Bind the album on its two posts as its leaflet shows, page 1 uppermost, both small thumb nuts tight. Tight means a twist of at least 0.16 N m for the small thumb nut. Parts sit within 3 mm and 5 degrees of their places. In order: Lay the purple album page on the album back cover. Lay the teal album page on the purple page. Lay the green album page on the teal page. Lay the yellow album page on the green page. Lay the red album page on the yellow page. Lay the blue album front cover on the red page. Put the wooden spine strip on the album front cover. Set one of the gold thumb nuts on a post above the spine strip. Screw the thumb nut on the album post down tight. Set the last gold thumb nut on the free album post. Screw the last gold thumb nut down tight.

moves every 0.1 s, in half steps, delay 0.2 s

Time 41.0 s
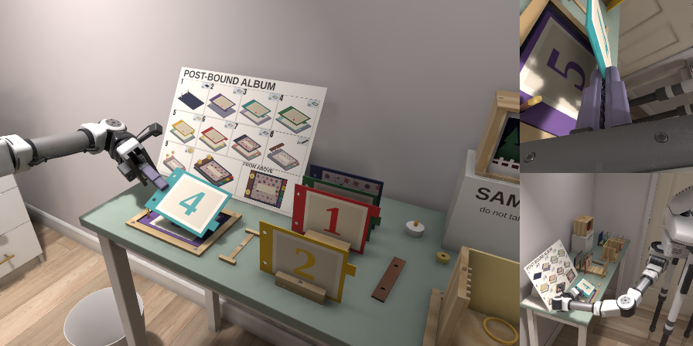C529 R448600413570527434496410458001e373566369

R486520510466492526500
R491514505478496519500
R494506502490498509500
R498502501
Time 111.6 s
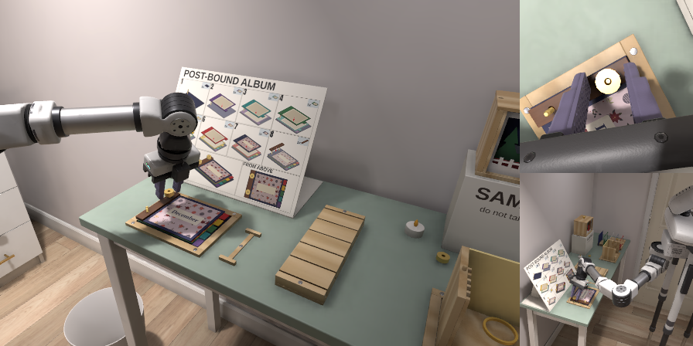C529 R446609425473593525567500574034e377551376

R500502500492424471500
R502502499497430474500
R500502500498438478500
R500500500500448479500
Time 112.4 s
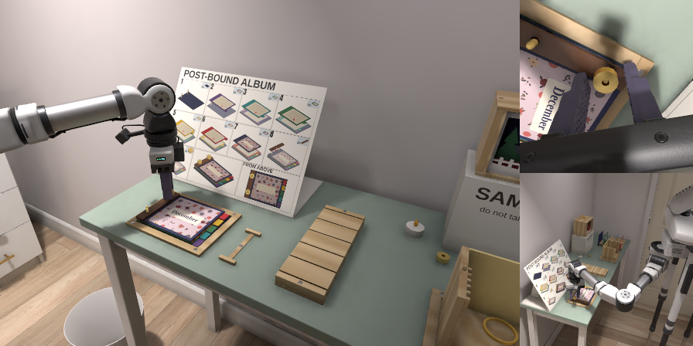C529 R446610425500600500479500598034e373557371

hold
R502500499500502500466
R504500499
R504500499500500500500
R502500499500506500500
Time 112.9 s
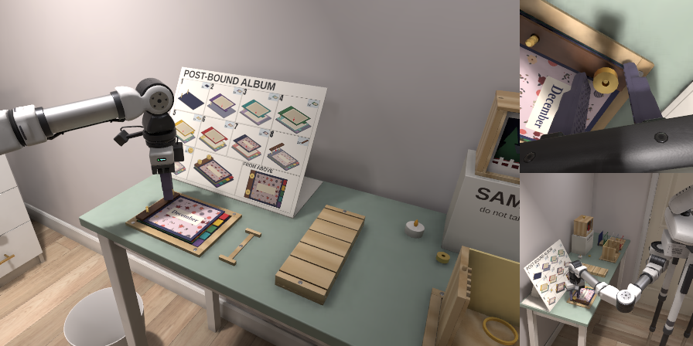C529 R446610425500600500477500597034e373558371

R500500500500546500500
R500500500500588500500
R500500500500612500500
R500500500500618500500
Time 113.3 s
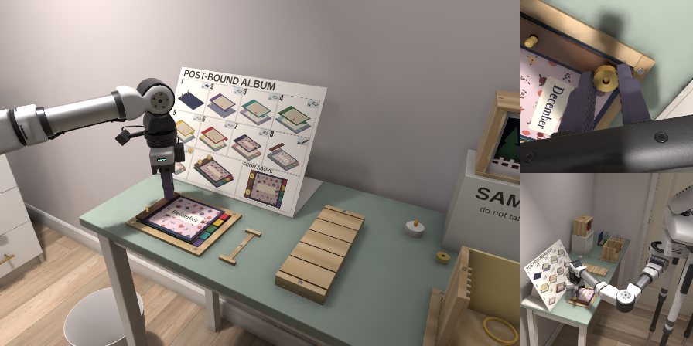C529 R447610424500600500488500599022e373557371

R500500500499620498500
R500500500501618498500
R500500500501618498500
R500500500502618499500
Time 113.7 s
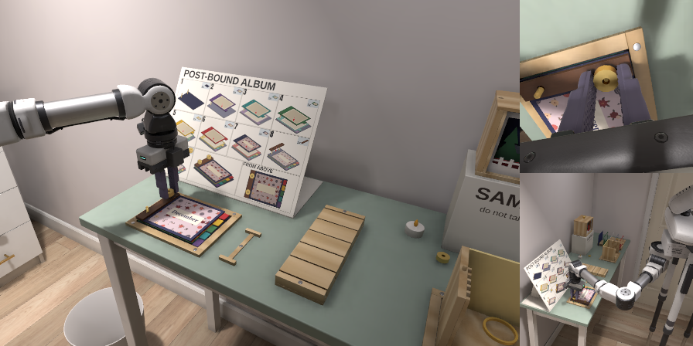C529 R447610424500600500563500578022e372553372

R500500500502620499500e498490501
R500500500499620498500
R500500500499618498500
R500500500499618498500
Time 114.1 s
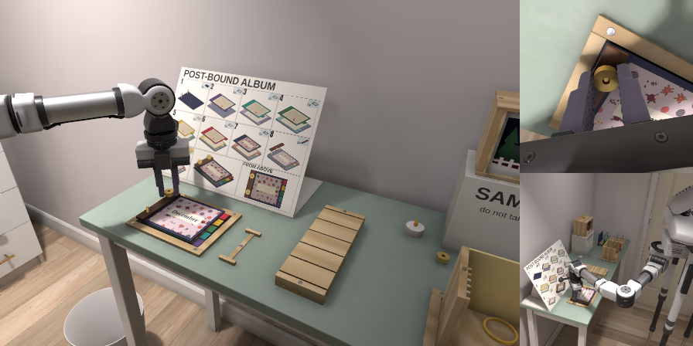C529 R447610424500600500600500508022e372550372

R500500500501618498500
R500500500499620498500
R500500500499618498500e498496499
R500500500499618498500
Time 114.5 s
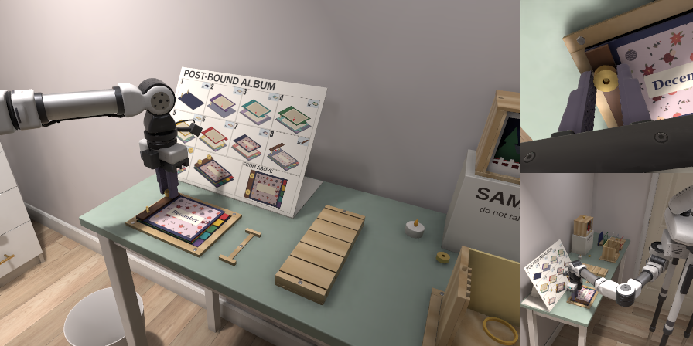C529 R447610424500600500574500433022e372547373

R500500500499618498500
R500500500499620498500
R500500500499620498500
R500500500500618500500
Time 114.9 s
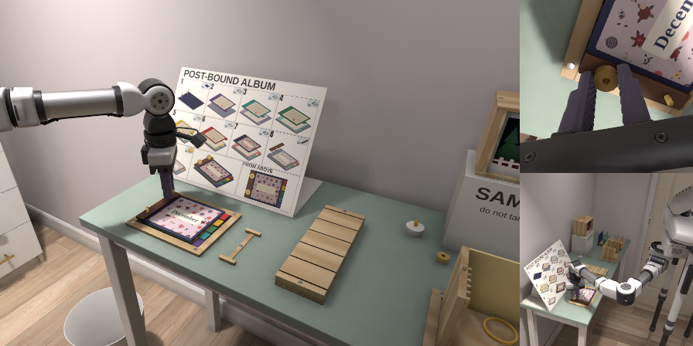C529 R447610425500600500501500400022e372546373

R500500500500618500500e498498499
R499500498500618500500
R499500498499620498500
R502500499499620498500
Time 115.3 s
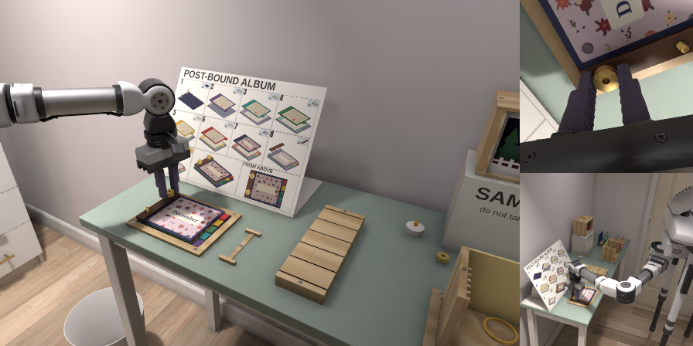C529 R447610425500600500428500431022e372544373

R502500499501618498500
R500500500501618498510
R500500500501618498508
R500500500499602498500
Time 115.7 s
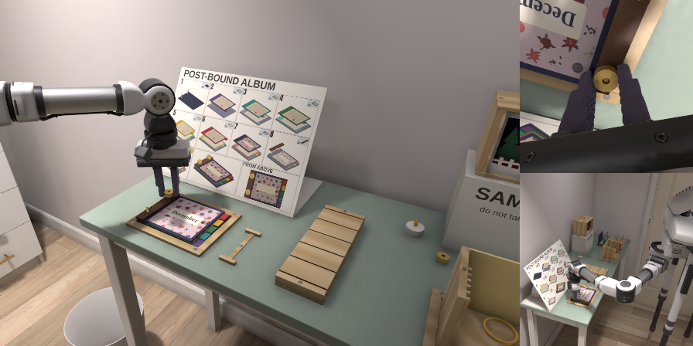C529 R447610425500600500400500506022e372543373

R500500500500526500500e502506501
R500500500500442500500
R500500500500392500500
R500500500500382500500
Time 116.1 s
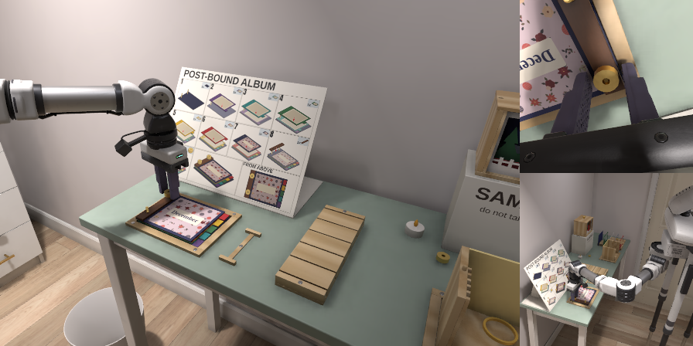C529 R447610425500600500420500561030e372542373

R500500500498380501500
R500500500498380501500e502510501
R500500500499380502500
R500500500501380502500
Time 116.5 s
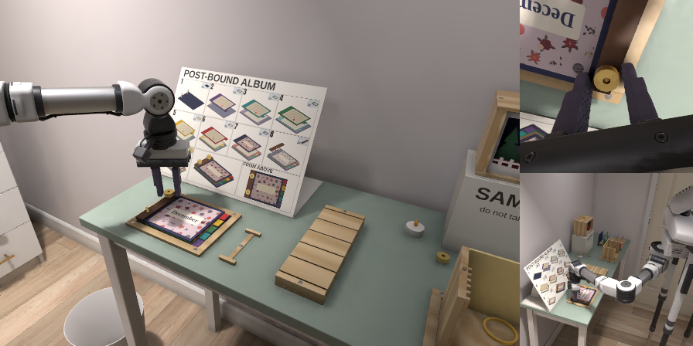C529 R447610425500600500400500498030e372543373

R500500500501380502500
R500500500500382500500e497512497
R500500500500382500500
R500500500500380500500
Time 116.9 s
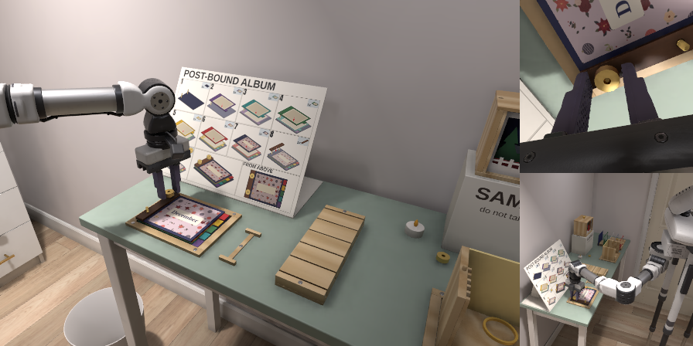C529 R447610425500600500434500425030e372544373

R500500500501380502500
R500500500498380501500e499514498
R500500500498380501500
R500500500500380500500
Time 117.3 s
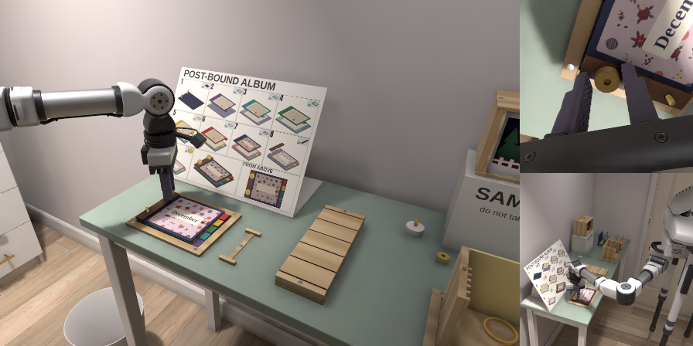C529 R447610425500600500520500402030e372546373

R500500500501382502500
R500500500501382502500e502516499
R500500500498380501500
R500500500500380500500
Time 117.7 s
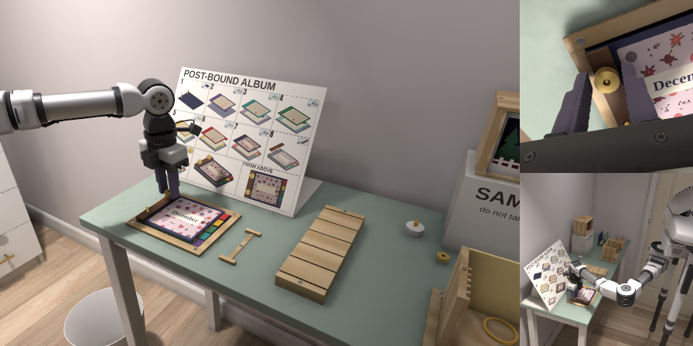C529 R447610424500600500586500448030e372548372

R500500500501380502500
R500500500499382502500
R500500500498382501500e501520498
R500500500500380500500
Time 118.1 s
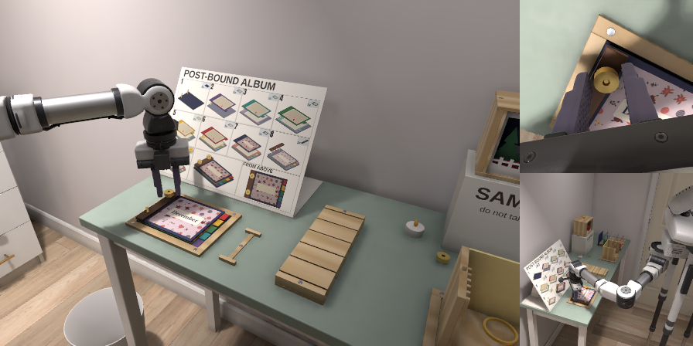C529 R447610424500600500596500528030e372551372

R500500500501380502500
R500500500499380502470
R501500502498382501500
R501500502500390500500
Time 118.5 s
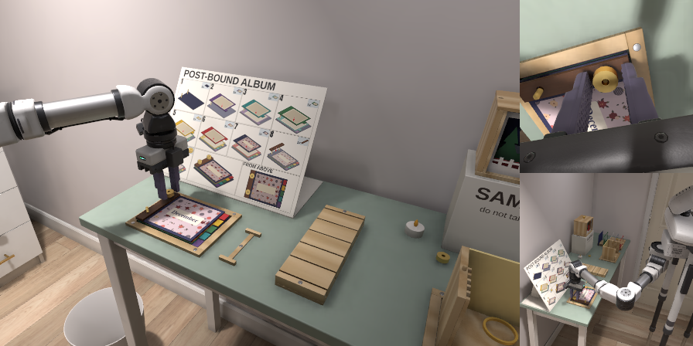C529 R447610424500600500554500584030e372554372

R500500500500428500500
hold
hold
R500500500500500500500
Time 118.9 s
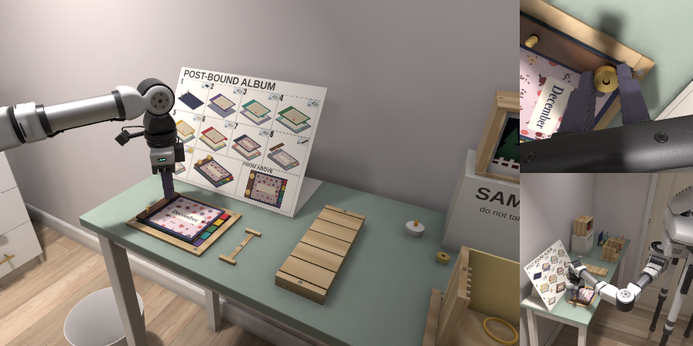C529 R447610425500600500476500597021e373556372

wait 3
R500500500500546500500
R500500500500592500500e498492501
R500500500502618499500
R500500500502618499500
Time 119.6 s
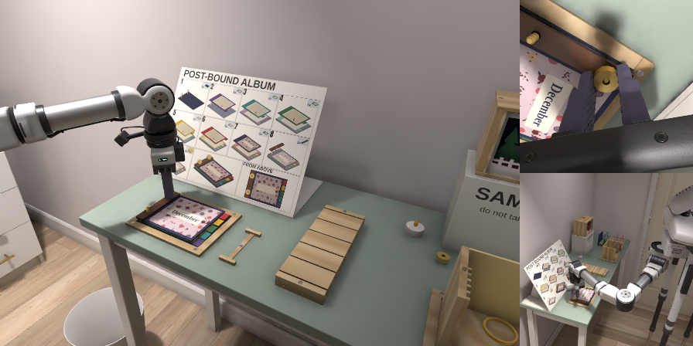C529 R447610425500600500475500597021e373556372

R500500500502620499500
R500500500499620498500
R500500500499620498500
R500500500501620498500
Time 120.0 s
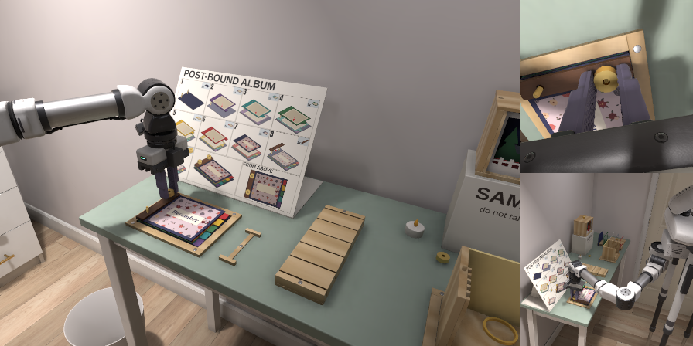C529 R447610425500600500560500580021e372553372

R500500500501620498500e501492502
R500500500501618498500
R500500500499618498500
R500500500499614498500
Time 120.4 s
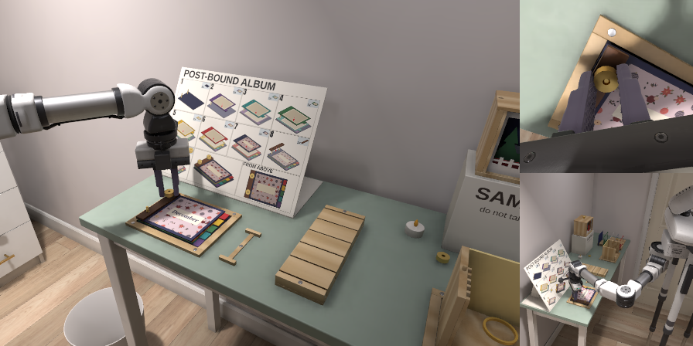C529 R447610425500600500598500520021e372550372

R500500500500590500500
R500500500500562500500
R500500500499544498500
R500500500499540498500
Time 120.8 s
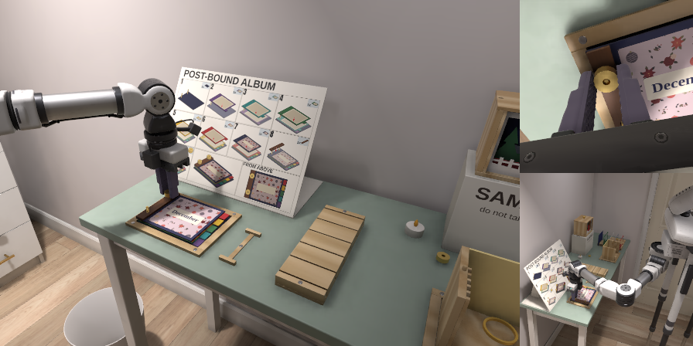C529 R447610425500600500580500440021e372547373

R500500500499540498500
R500500500500544500500
R500500500500568500500
R500500500500598500500
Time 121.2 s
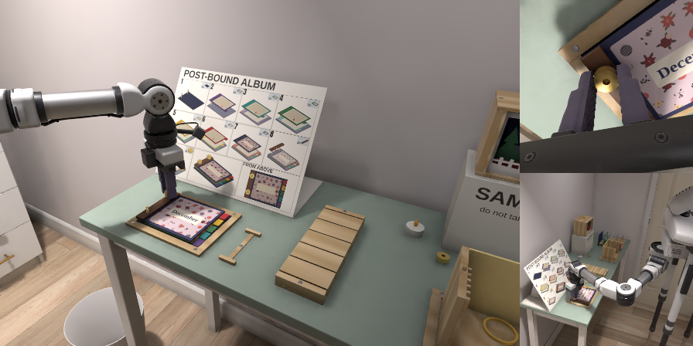C529 R447610425500600500558500419021e372547373

R500500500499616498500e500498500
R500500500499620498500
R500500500501618498500
R500500500502620499500
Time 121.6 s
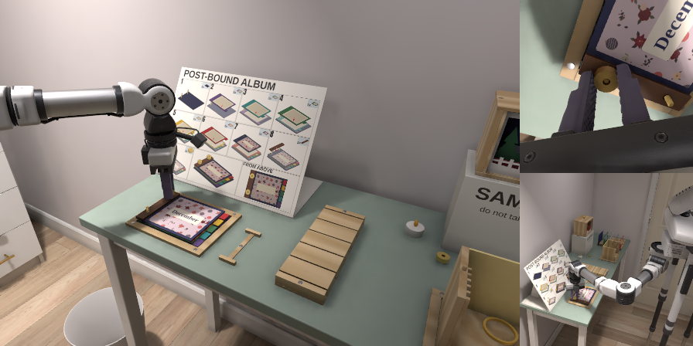C529 R447610425500600500502500400021e372545373

R500500500502620499500
R500500500500620500500
R500500500499620498500
R500500500499620498500e500500500
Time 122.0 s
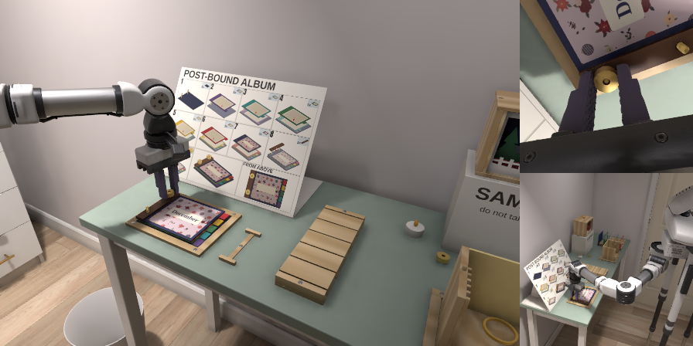C529 R447610425500600500428500431021e372544373

R500500500499618498500
R500500500501618498510
R500500500501618498509
R500502500502604499500
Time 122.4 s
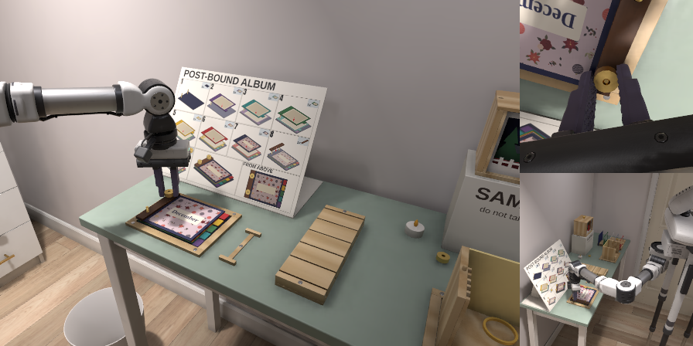C529 R447610425500600500400500506021e372543373

R500502500500528500500
R502500499500442500500
R500498500498390501500e502510501
R500500500498380501500
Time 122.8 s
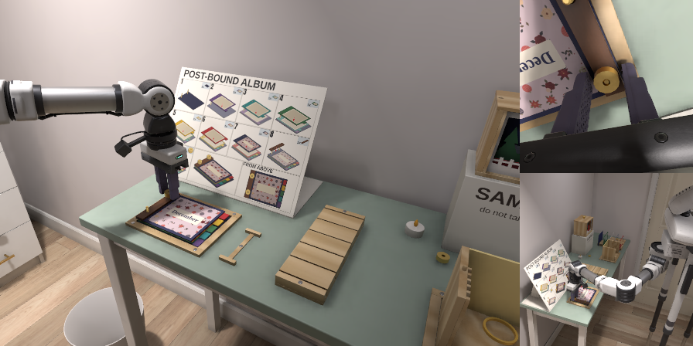C529 R447611425500600500421500561030e372542373

R500500500500380500500
R500500500501382502500
R500500500499382502500e502510501
R500500500498380501500
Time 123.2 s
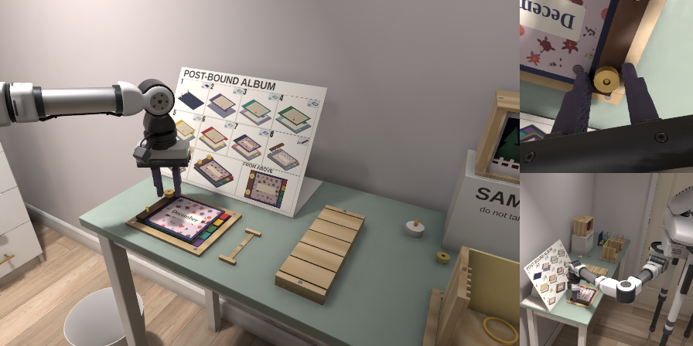C529 R447610425500600500401500488030e372543373

R500502500500380500500
R500500500501380502500
R500500500501380502500e502510501
R500500500500380500500
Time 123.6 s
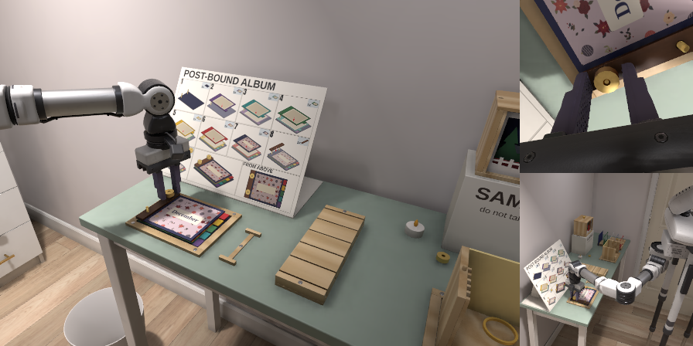C529 R447610425500600500442500419030e372544373

R500500500500382500500
R500498500498382501500
R500500500498380501500e502514499
R500500500500380500500
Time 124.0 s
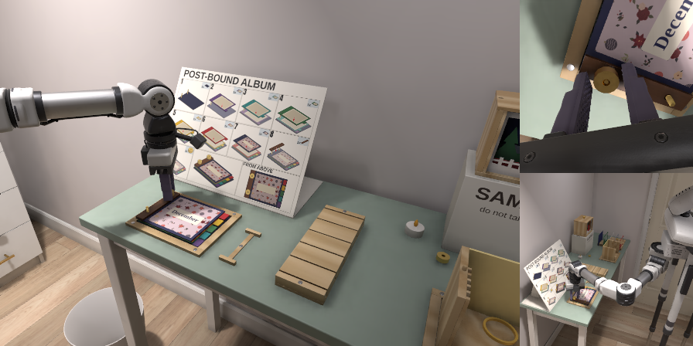C529 R447610425500600500520500402030e372546373

R500500500501380502500
R500500500501382502500
R500500500498380501500
R500500500500380500500e499520496
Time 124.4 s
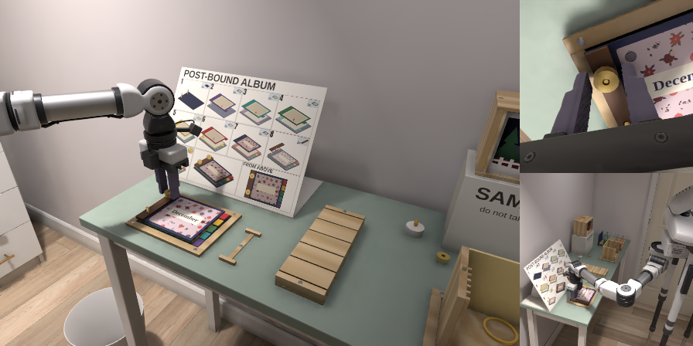C529 R447610425500600500585500448030e372548373

R500500500500380500500
R500500500499382502500
R500500500499382502500
R500500500501380502500
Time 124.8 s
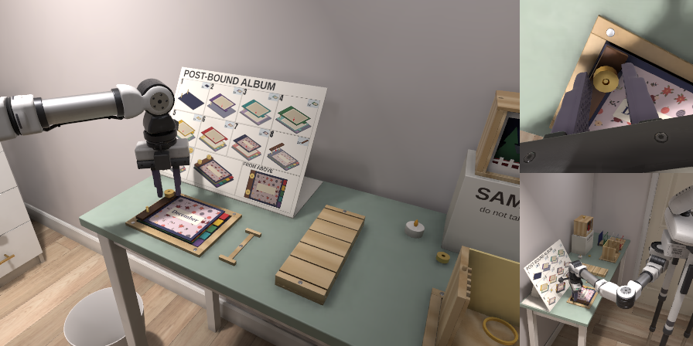C529 R447610425501600500596499528030e372551372

R500500500500380500500
R500500500500380500470e501518498
R500500500498382501500
R502502499498390501500
